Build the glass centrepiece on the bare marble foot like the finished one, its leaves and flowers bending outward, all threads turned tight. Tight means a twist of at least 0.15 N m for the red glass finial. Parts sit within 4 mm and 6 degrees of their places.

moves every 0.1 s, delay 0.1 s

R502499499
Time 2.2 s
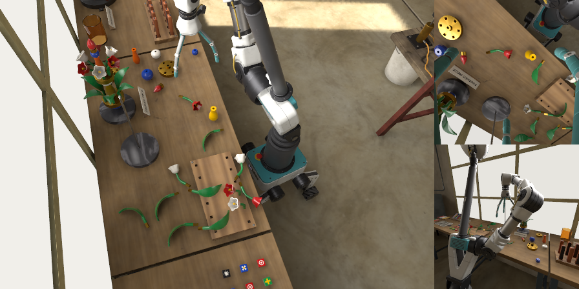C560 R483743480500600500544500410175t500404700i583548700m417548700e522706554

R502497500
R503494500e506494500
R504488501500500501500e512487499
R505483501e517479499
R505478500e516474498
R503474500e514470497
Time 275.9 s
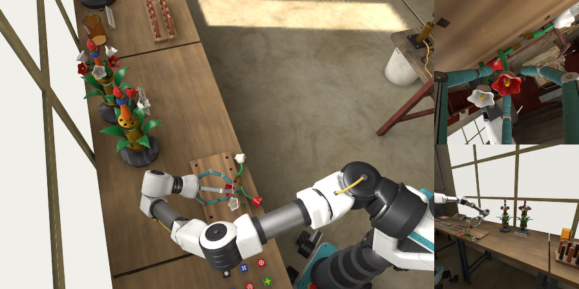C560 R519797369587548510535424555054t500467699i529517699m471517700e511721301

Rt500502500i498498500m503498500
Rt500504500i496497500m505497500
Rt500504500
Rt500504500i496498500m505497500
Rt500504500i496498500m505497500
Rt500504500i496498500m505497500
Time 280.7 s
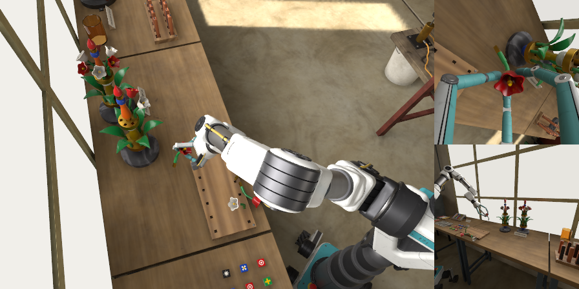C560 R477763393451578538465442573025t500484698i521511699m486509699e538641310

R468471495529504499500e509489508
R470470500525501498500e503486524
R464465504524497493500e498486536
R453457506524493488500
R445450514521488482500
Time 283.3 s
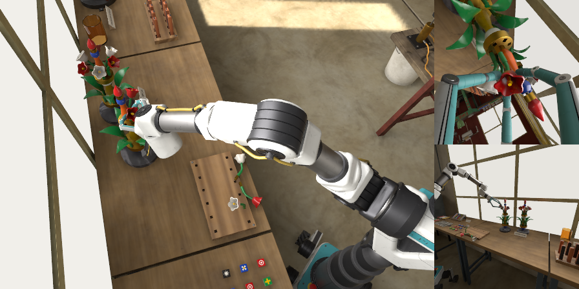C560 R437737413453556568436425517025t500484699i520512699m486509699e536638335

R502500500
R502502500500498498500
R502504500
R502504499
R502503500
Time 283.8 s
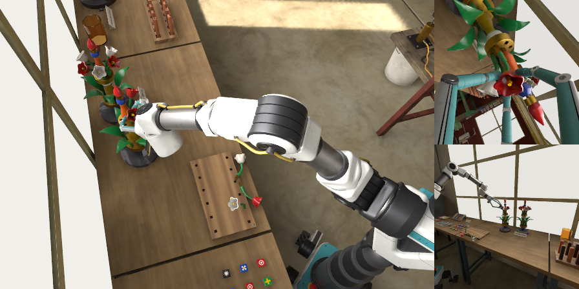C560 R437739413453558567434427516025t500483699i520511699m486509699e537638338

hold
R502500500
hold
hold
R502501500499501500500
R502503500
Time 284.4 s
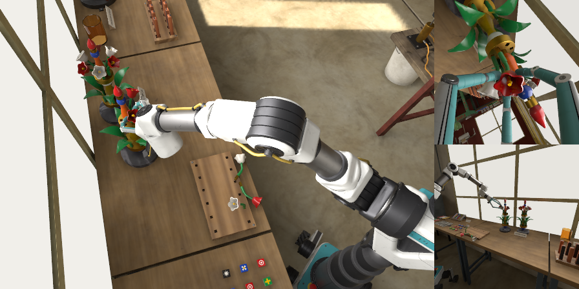C560 R437740413453558567434427516025t500483699i520511699m486509699e536638337

R501505500499502501500
R502505501500501501500
R505503504500493501500
R509500508500484501500
R512498513500477501500
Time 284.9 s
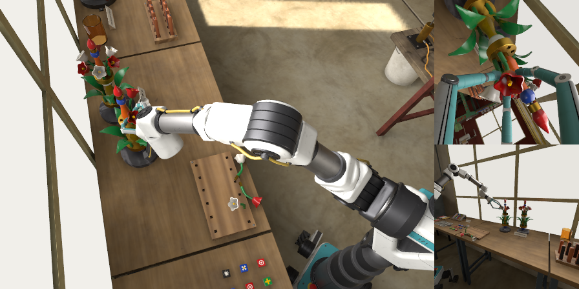C560 R437742414451558565434427515025t500483699i520511699m486509699e535640336

R514499515500475500500e483519465
R513500515500474499500
R511499515500472499500
R510498518499471500500
R509497521499470501500t501509497i479490492m515496495
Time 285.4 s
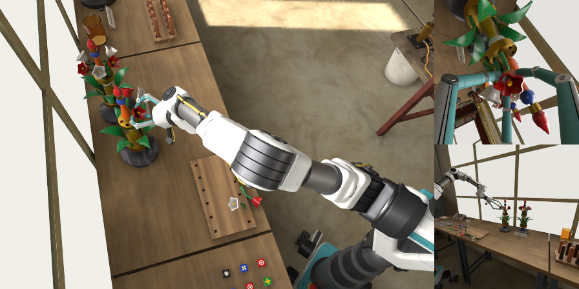C560 R440742418433558545432427492025t500483699i520511699m486509699e530646324

R507498521500471501500e492506559
R504498519500471501500
R502499519500471501500
R501499519500471501500e489524560
R500499520500471501500e484535555
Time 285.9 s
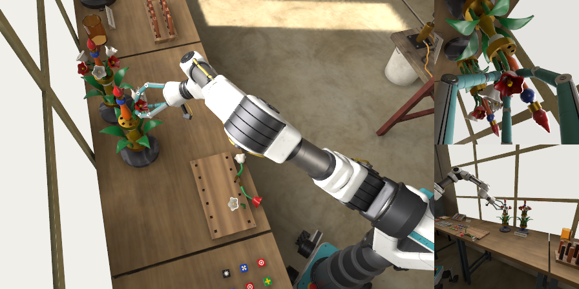C560 R441742425419558509443427463025t500484698i520512699m485509699e527648345

R498499519500471500500e483542552
R497499517500473500500e485544549
R497499514500477500500e487543544
R499499509500484501500t501509497m516497495e491534531
hold
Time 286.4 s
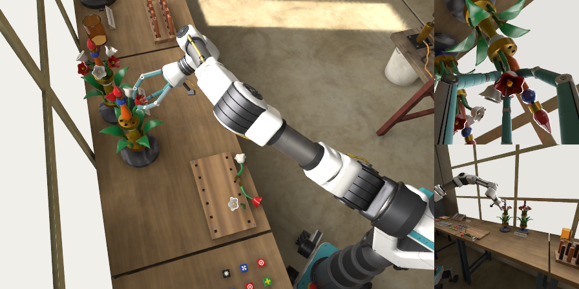C560 R440742430422559477461427444025t500484698i520512699m485509699e521662365

R502498499500500501500
R503497496500505501500
R503497496
Rt501507498i483490494m514497496
R502499499t500503499i493496498m506498499
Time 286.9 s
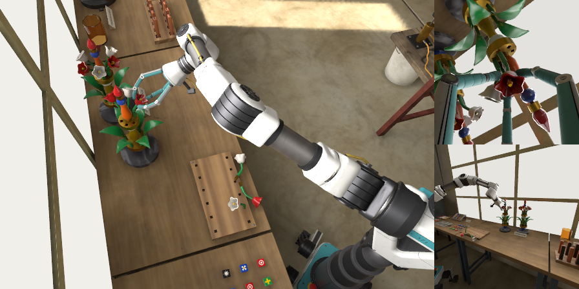C560 R440742430422558477462426444025t500484698i520512699m486510699e520665366

Rt500499500i500501500m499500500
Rt500499500i500501500
Rt500498500i501501500m498501500
Rt500498500i501501500m498501500
Rt500495500i503502500m496503500
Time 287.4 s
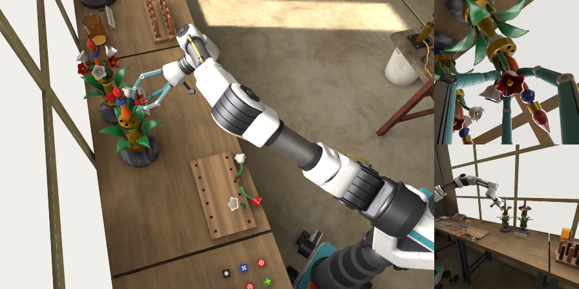C560 R440742430422558477462426444030t500481698i522513699m483510700e520665366

Rt500488501i509505500m490506500
Rt500489501i507504500m490505500
Rt500492501i504502500
Ri499499500
hold
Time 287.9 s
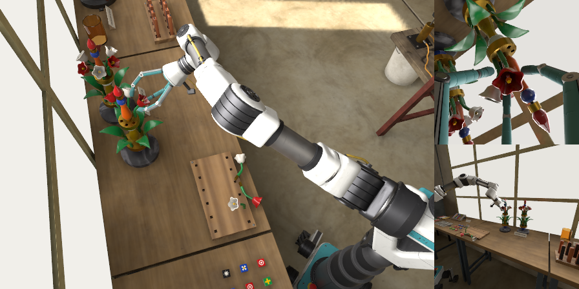C560 R440742430422558477462426444052t500468700i529517699m472516700e520665366

Rt500499500
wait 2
R511491502
R522484505500501499500
R532479507499501497500
R539483506498502493500t500503500i498499500m503498500
R544501500495503485500t500505500i496498500m504497500
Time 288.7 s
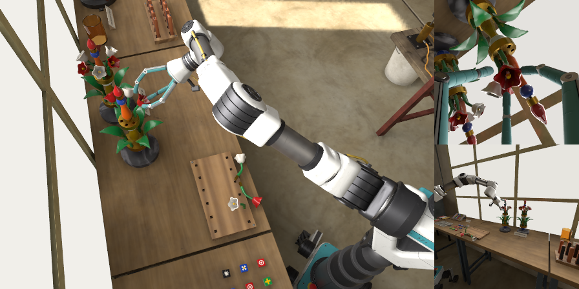C560 R445738431422559478461427444052t500468700i528516699m472516700e521662365

R548522493493505478500m504498500e494507495
R551539487492507474500m503498499
R553547485492508473500t500507498i492495498m509495497
R555550484493508473500t500501500i499499500m501500500
R555552484494508473500t500499500m498501501
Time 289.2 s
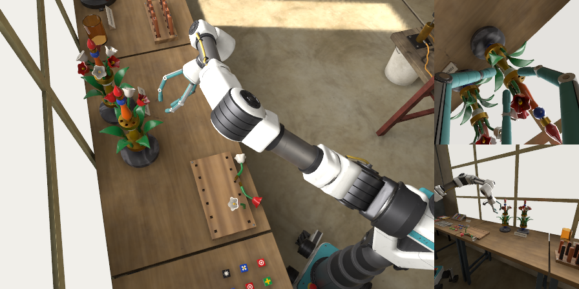C560 R466749429440577477437437455039t500474699i523514699m478512699e519663360

R556552484495508473500
R556552484495509473500
R557551484496509474500e487526494
R557551484497509474500e488526495
R558550484498509473500
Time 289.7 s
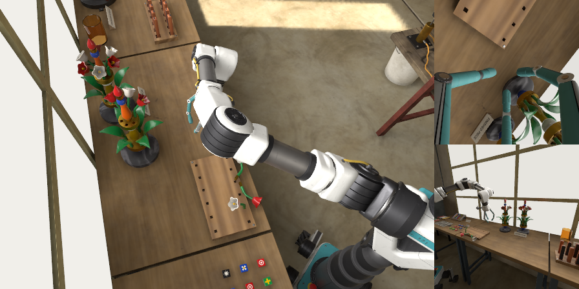C560 R491772422470592476412464469041t500473699i523513699m477513699e513673355

R558549484499509472500
R558546484500510472500
R556542485501510473500
R548536487502509475500
R537530490502507478500
